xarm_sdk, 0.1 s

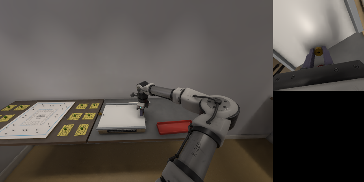R 750 -34 79, 0 0 -100, 94 -33 0, 25. Base. Camera 259 1 590, 84 1 -54, 1 -100 0
arm.set_servo_cartesian([750.4, -33.6, 78.6, 179.8, 0.0, 70.8])
arm.set_gripper_position(191)
base.move(0.0, 0.0, 0.0)

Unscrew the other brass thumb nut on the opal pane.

arm.set_servo_cartesian([750.4, -33.6, 78.4, 180.0, -0.4, 77.3])
arm.set_gripper_position(2)
base.move(-0.1, -0.1, 0.0)
